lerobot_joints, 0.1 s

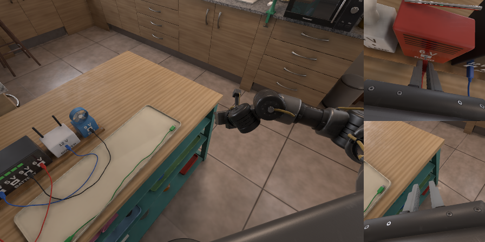R joints 46 52 -61 115 -52 -61 -58, 572 -319 143, 70 -6 -71, -9 -100 0, 22. L joints -19 48 18 104 -40 -53 -93, 419 625 62, 50 38 -78, 60 -80 0, 11. Torso joints 821. Camera 124 -20 712, 62 -17 -77, -27 -96 0
{"right_j1.pos": 46.4, "right_j2.pos": 51.6, "right_j3.pos": -61.2, "right_j4.pos": 115.1, "right_j5.pos": -52.3, "right_j6.pos": -61.3, "right_j7.pos": -58.4, "right_grip.pos": 20, "left_j1.pos": -18.6, "left_j2.pos": 47.8, "left_j3.pos": 17.9, "left_j4.pos": 103.8, "left_j5.pos": -40.1, "left_j6.pos": -53.1, "left_j7.pos": -92.6, "left_grip.pos": 10, "t1.pos": 820.7}

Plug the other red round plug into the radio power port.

{"right_j1.pos": 46.5, "right_j2.pos": 51.4, "right_j3.pos": -61.2, "right_j4.pos": 114.9, "right_j5.pos": -52.5, "right_j6.pos": -61.3, "right_j7.pos": -58.4, "right_grip.pos": 20, "left_j1.pos": -17.2, "left_j2.pos": 48.1, "left_j3.pos": 17.2, "left_j4.pos": 102.3, "left_j5.pos": -40.0, "left_j6.pos": -52.6, "left_j7.pos": -93.1, "left_grip.pos": 0, "t1.pos": 820.7}
